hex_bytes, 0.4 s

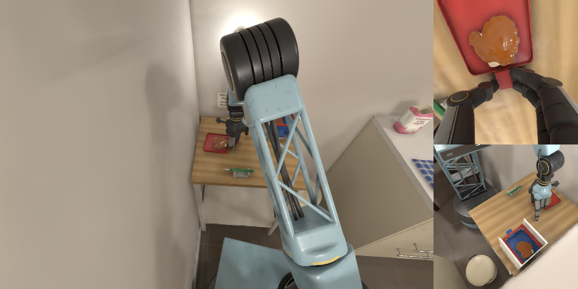R 100 783 663, 5 100 1, 42 -3 90, 25, tips 0 -25 174, 30 16 175, 0 24 178, -30 96 176. Camera 811, 0 77 64, 100 0 0

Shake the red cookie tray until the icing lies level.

7F180B801802806802EE5800800800800800800800800800800800800
